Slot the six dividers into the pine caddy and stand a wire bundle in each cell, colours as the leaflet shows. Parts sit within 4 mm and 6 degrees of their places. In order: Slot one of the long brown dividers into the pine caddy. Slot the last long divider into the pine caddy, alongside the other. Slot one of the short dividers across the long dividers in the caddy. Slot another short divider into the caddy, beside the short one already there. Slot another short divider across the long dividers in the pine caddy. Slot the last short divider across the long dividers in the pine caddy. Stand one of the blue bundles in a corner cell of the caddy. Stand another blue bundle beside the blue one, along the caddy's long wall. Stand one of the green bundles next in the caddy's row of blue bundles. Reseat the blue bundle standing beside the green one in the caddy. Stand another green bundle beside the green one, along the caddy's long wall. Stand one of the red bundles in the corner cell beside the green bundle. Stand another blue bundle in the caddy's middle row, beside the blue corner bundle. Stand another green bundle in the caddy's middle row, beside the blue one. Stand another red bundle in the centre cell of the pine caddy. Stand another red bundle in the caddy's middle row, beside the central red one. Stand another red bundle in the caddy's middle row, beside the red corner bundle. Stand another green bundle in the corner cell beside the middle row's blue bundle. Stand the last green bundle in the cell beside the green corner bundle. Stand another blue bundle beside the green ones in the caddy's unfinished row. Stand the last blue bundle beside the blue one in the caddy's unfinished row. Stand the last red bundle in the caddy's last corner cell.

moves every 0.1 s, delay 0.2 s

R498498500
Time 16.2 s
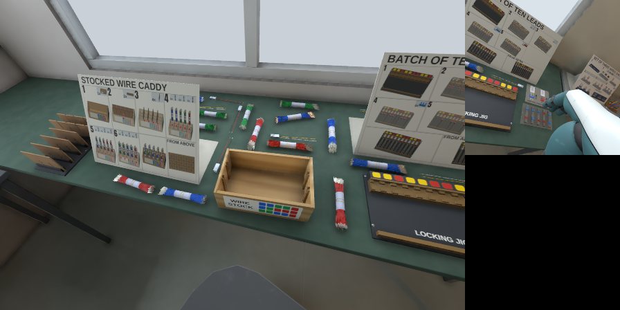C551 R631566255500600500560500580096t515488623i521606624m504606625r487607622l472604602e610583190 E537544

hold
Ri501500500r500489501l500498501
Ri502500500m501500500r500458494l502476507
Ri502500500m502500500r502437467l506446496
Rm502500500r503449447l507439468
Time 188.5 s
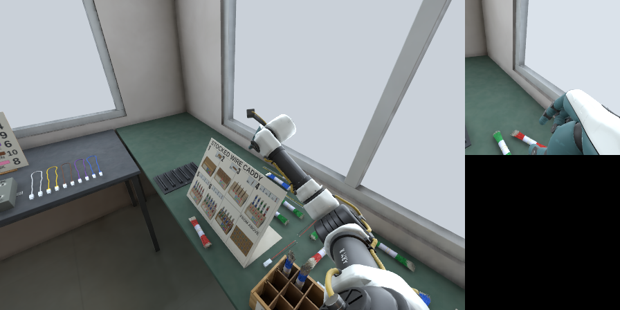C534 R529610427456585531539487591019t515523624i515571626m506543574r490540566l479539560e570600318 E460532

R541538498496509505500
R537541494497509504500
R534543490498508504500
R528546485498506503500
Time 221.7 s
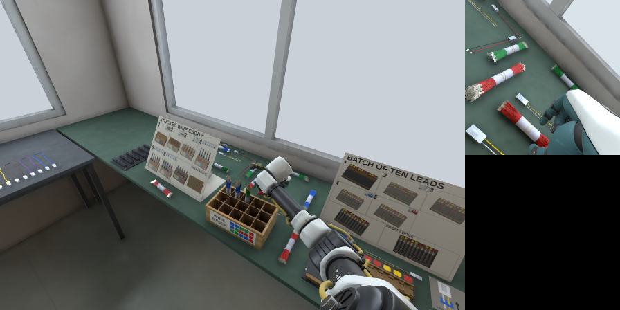C534 R550658412498600498540503592019t515523624i515571626m506543574r490540566l478539560e564615314 E460532

B501457499
B501454500
B501453500
B501453499
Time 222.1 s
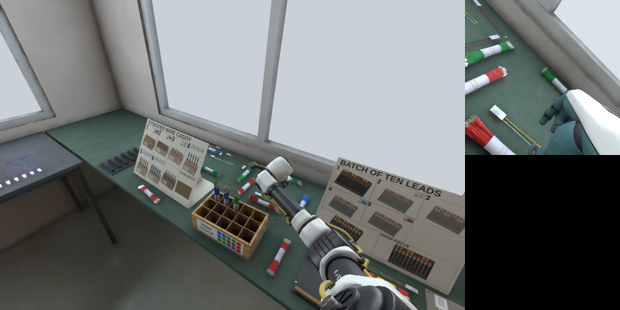C534 R549658412498600497540503592019t515523624i515571626m506543574r490540566l478539560e564615313 E460532

B502455499
B502458499
B501463500
B500470500
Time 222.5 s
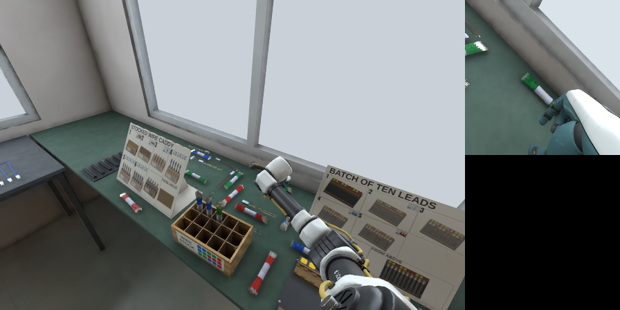C534 R549658412498600497540503592019t515523624i515571626m506543574r490540566l478539560e563615313 E460532

B500478500
R499496497501501500500 B500486499
B500494499
hold
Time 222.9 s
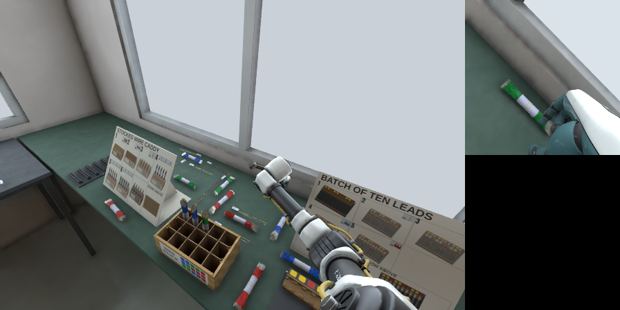C534 R548658411498600498540503591019t515523624i515571626m506543574r490540566l478539560e561615311 E460532

hold
hold
hold
R507497502500503500500
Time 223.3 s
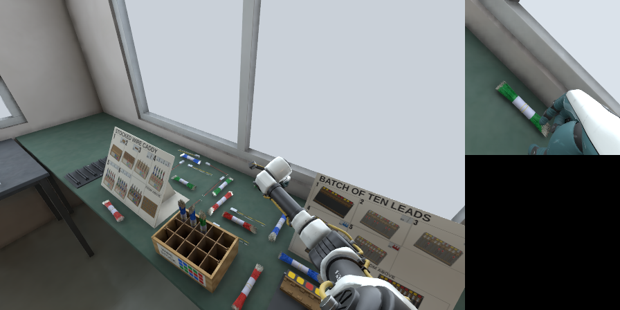C534 R549658412498600498541502591019t515523624i515571626m506543574r490540566l478539560e562615312 E460532

R513494505500506499500
R519492508501509498500
R522492509501510498500
R521493508501510499500
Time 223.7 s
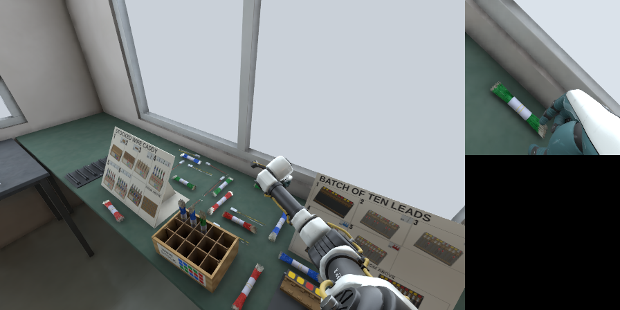C534 R554657414499600498548502588019t515523624i515571626m506543574r490540566l478539560e561613313 E460532

R517495506501508499500
R510497503
R503497501501501500500
R500498499
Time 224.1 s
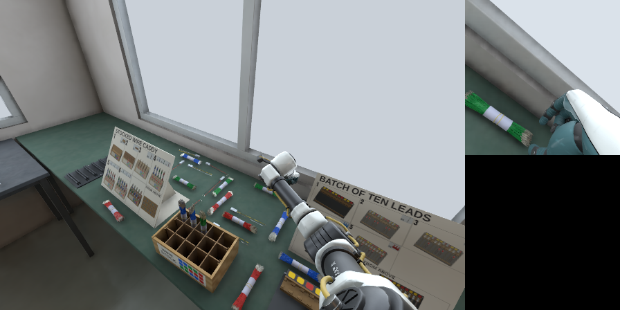C534 R561656417500600499557501582019t515523624i515571626m506543574r490540566l478539560e559611316 E460532

hold
hold
R499508498
R498518498
